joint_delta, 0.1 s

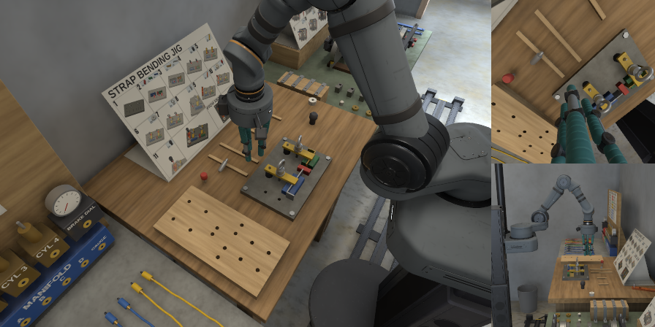R joints -34 52 29 119 -15 38 -11, 493 -25 122, -2 -4 -100, -21 -98 5, 27. Torso joints 863. Base. Camera 298 487 741, 25 -58 -77, -93 -37 -2

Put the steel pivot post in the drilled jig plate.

R542425525467485515297500 B500500500
